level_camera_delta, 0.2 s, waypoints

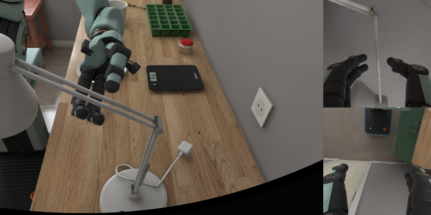R -643 249 304, 0 100 0, 99 0 12, 152, tips 0 -92 177, 15 90 178, -15 90 178. L -83 286 331, 13 0 -99, 53 -84 7, 52, tips 0 38 177, 15 -37 178, -15 -37 178. Camera 620, 5 67 74, 100 -7 0

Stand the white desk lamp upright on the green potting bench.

R500500500 L500500500500500500495t500494500i500505500m500505500
